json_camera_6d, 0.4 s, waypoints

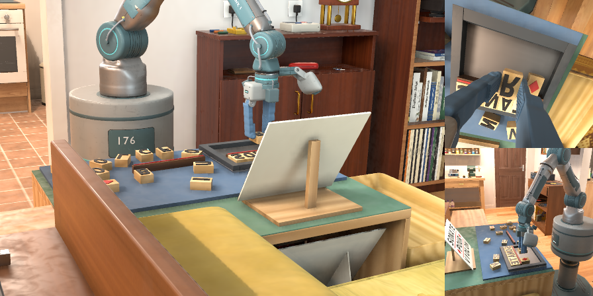R 116 -38 1746, -2 96 28, 90 -10 42, 33. Base. Camera 515, 2 -96 -28
{"arm": {"position": [0.116, -0.038, 1.746], "rotation": [-0.436, -0.259, 0.862, 0.900, -0.102, 0.425], "gripper": 0.033}, "base": [0.000, 0.000, 0.000]}

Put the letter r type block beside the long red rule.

{"arm": {"position": [0.116, -0.010, 1.752], "rotation": [-0.444, -0.259, 0.858, 0.896, -0.103, 0.432], "gripper": 0.025}, "base": [0.000, 0.000, 0.000]}
